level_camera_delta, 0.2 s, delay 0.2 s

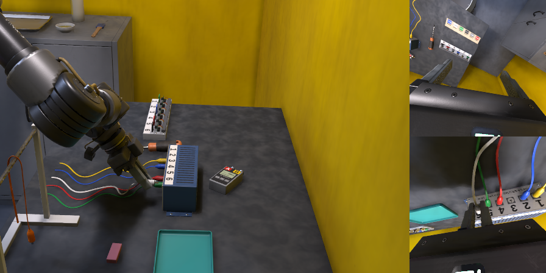R -117 668 1030, 56 83 -1, 1 0 100, 12. L -294 231 1645, 0 100 0, -25 0 97, 110. Camera 1533, 2 46 89, 100 -4 0

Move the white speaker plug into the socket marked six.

R503522494500500500488 L500501501500500500500
